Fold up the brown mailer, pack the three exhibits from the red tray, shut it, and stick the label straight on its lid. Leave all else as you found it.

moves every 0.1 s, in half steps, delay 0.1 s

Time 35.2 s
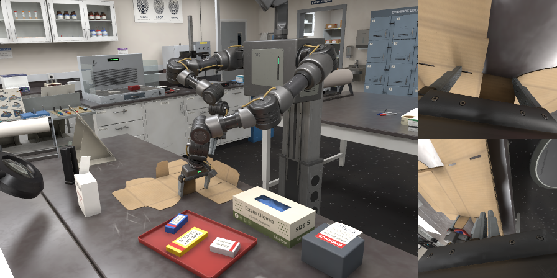C516 R496623609479590461577540551000e458530656 L477645557484595526415500447110e544560531

R494522619528506483500e473496571
R488530614526504484500e476502580
R476544601526504484500e479518592
R464560584526504484500e484528588
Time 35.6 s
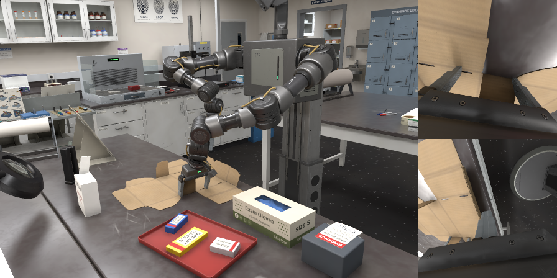C516 R494627633488597479582522554000e453530670 L477645557484595526415500447110e544560530

R456578549526504484500
R457584517525504484500
R473556500516504491500
R489520497
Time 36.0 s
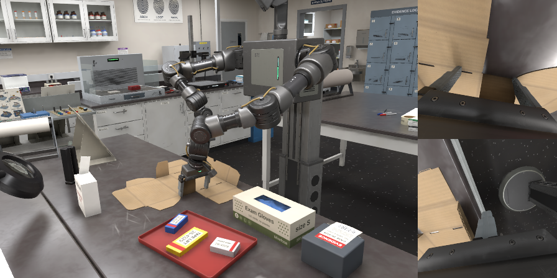C516 R487641645499600497585502553000e451537682 L477645557484595525415500447110e544559530

R499502498
R500500500500500500500
hold
hold
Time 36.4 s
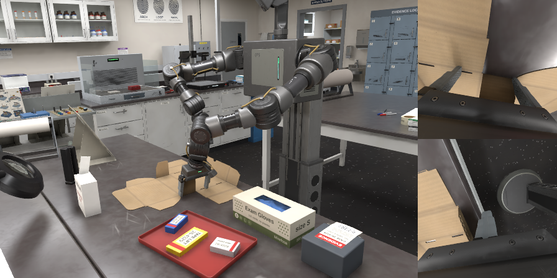C516 R485644644500600500585500553000e451539681 L477645557484595526415500447110e544559531

R470494496500496500500
R441486497500492500500
R435478492
R447474482
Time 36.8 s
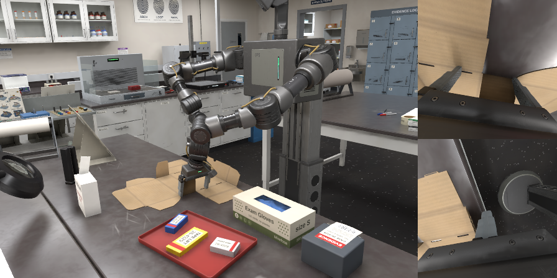C516 R480643644500600500584500555000e451536684 L477645557484595526415500447110e544559531

R455470469
R463470459
R475472451e501472468
R482474445498500501500e505476459
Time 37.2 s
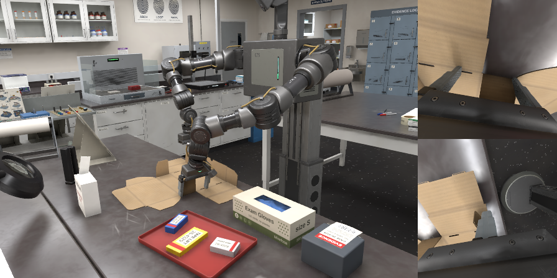C516 R471637639500600500583500556000e450531683 L477645557484595525415500447110e544559531

R494478439495500497500
R507484439492500494500
R518490440489500493500
R527496444488500493500
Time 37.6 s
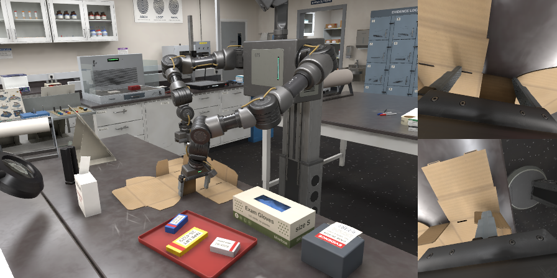C516 R469632628502600497583500556000e451528676 L477645557484595526415500447110e544560530

R536504452489500493500
R542508460489500493500
R545514468489500493500
R546516478492500494500e505520490
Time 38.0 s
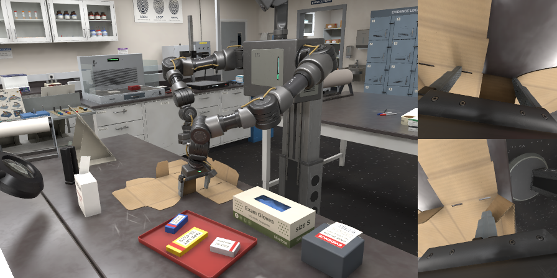C516 R476633618507599490583500556000e452531673 L477645557484595525415500447110e544559530

R542518487495500497500e506516486
R534514496 L501508498
R512486499 L499498496498498501500
R487460498499500498540 L496482495498494501500
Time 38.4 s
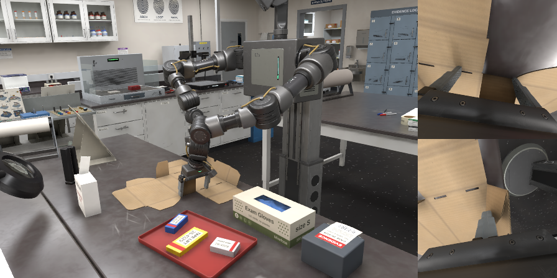C516 R485636615509599486583500556000e453534670 L477645557484595526415500447110e544559531

R470458482498500499540 L498442494495494497500
R466476470498500499540 L508406498493498496500
R463484461498500499540 L532394503492500494500e508436456
R465490458497500497540 L561408507492500494460e519428444
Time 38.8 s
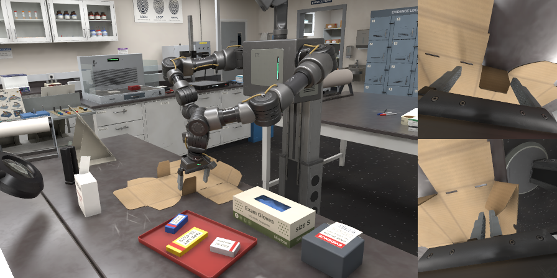C516 R480629612510598485583500556018e452530671 L477635556485596522417500444110e544555527

R466498456497500497528 L586432516492500494460e527428442
R470508457498500499500 L602456528491502492460e528436452
R475522459496500499500 L609476543491502492460e516440468
R483536463496500499500 L605488552493500492460e502444485
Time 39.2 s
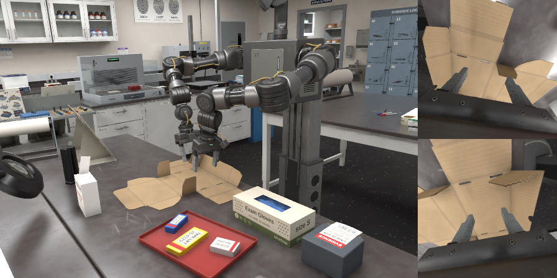C516 R473628603512598483583499556060e453529667 L492620559488598516417499444077e549541516

R491548471495500497500 L606498560493500492460e493452496
R497550476 L606502560491500492460e482468510
R500552479496500499500 L605514552491502492466e476478518
R502550479496500499500 L602530541491500492500e475498522
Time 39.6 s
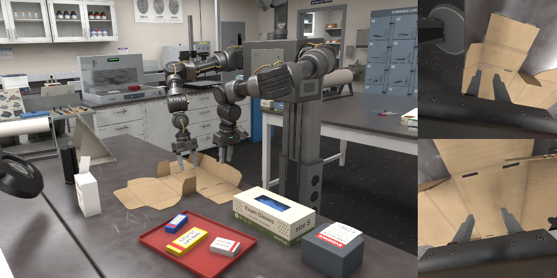C516 R471637596514597481583499556060e456536662 L513619571492599510417499444020e548532515

R502536487 L580560524493500492500e482530524
R502524493 L554590513493500492500
R500516500 L518608505491500492500
R498514501 L495606504492500494500
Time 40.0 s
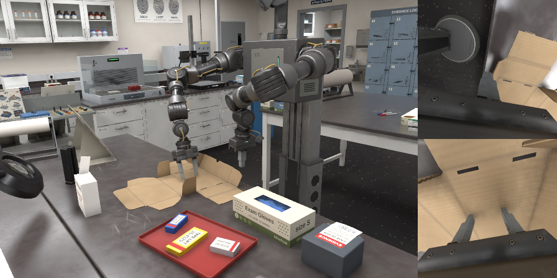C516 R471645593515597479583500556060e459542659 L529630576497600504417500444000e545537520

R498514501 L488566503
L494526500
L498502499
hold
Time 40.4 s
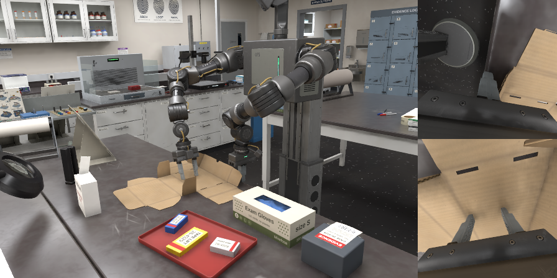C516 R471645593514597478583500556060e459543659 L529645577500600500417500444000e544548524

hold
hold
L496500499
L493500498
hold
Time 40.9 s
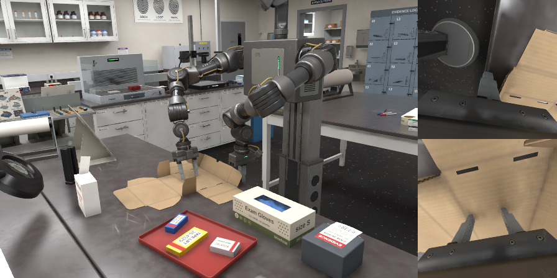C516 R471645593514597479583500556060e459543659 L529645577500600501417500444000e544548524

hold
hold
L495494476498504499500
L489484455498506499500
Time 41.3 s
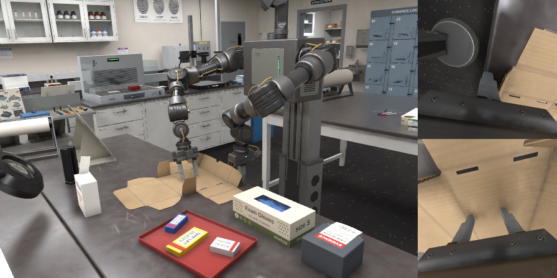C516 R471645593514597479583500556060e459543659 L528644577500600501417500444000e544548524

L477476451
L467472460
L456470471e492460494
L447470482e485466505
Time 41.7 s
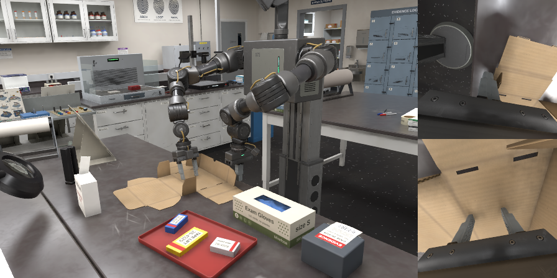C516 R471645593514597479583500556060e459543659 L524639568500600500416500446000e546543520

L443470496e477470515
L442474507502500499500
L443478519505500503500
L446484530508500506500
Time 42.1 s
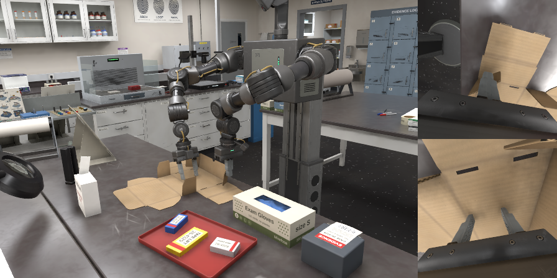C516 R471645593514597479583500556060e459543659 L513634568500600500416500446000e542536522

L452490541511500507500
L460496547512500507500
L469504551512500507500
L478510552511500507500
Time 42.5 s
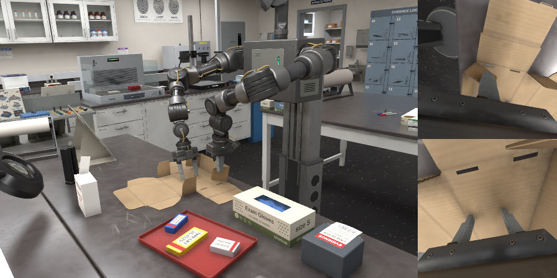C516 R471645593514597479583500556060e459543659 L504631576496600508416500446000e539536526

L490516551511500507500
L498518549508500506500
L504520543
L508520533502500501500
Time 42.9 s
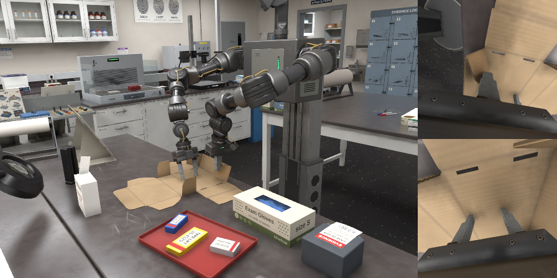C516 R471645593514597479583500556060e459543659 L503634587491599514416500446000e538541529

L506514519e495506510
hold
hold
hold
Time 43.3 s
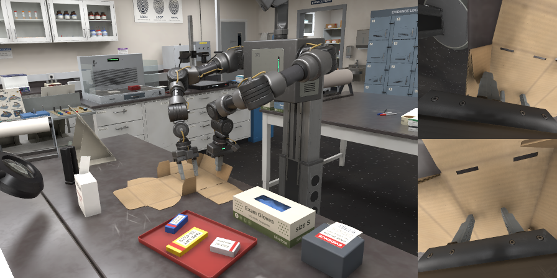C516 R471645593514597479583500556060e459543659 L504636591491599514416500446000e536543531

hold
hold
hold
L499504496
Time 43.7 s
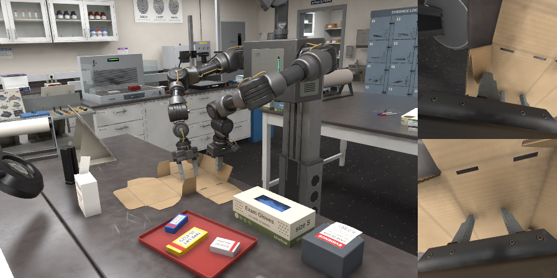C516 R471645593514597479583500556060e459543659 L504636590491599514416500446000e536543531

hold
L499502498
hold
hold
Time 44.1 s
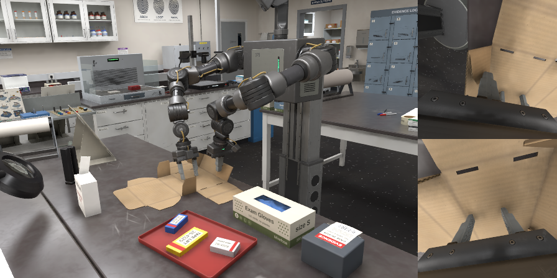C516 R471645593514597479583500556060e459543659 L504637590491599514416500446000e537543531

hold
R500486506501490502500 L495474489498510501500
R498460513499480504500 L490448480498522501500
R494446521497470505500e482446516 L486438473497532503500
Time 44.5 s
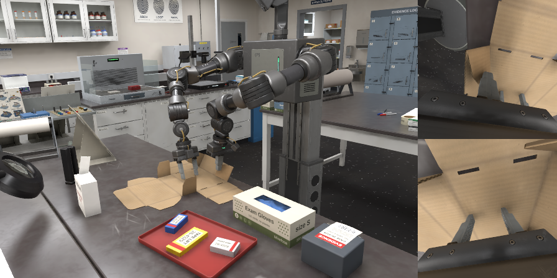C516 R471643594514597479580501560060e459542659 L503634589491599514413499450000e537542531

R493456531500464506500 L488448474497536503500
R489470539500462506500 L491458469497538503500
R484480544498462507500 L491468461497538503500
R480488546498462507500 L494478452497538503500
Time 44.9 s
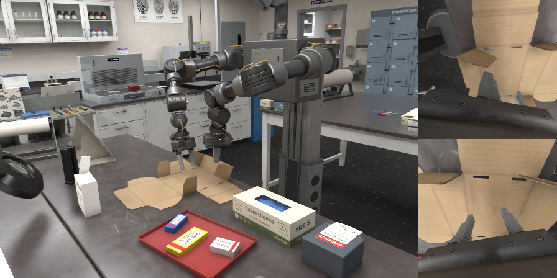C516 R469635601515597482563505577060e455532663 L501623583492599514404496474000e537532527

R477494549498462507500 L501488448495538504540
R477494549500462506500 L509494445495538504540
R479494548500464508500 L517498445497538503540
R481492547498464509500 L518500447497538505540
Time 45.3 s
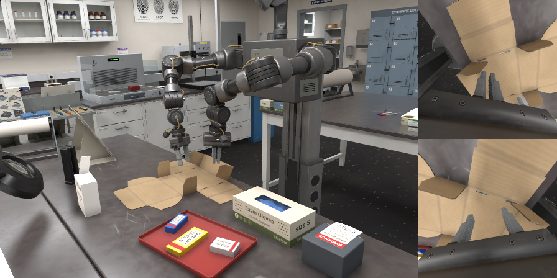C516 R464633610514598485540508591060e452528669 L502621572494599513400494501015e541527522

R481496549498464507500e490494536 L518502447497538505538e528482469
R477494549498462507500e490492536 L520506446495538504500
R477496549500462506500e492496538 L516508449495538504500
R476496547498464509500e492498538 L517512451495538504500
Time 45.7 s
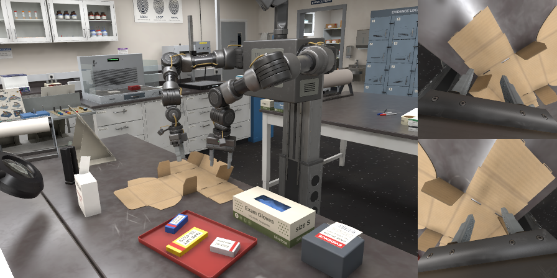C516 R460632620513598487514511598060e450525677 L505621561494599512404491528060e547523516

R479500548498464509500e493500540 L520516448497538503500
R478500546498462507500e495498539 L521518450497538503500
R476502547500462506500e496508543 L521524452497538503500
R474504547500464506500 L517528458495538506500
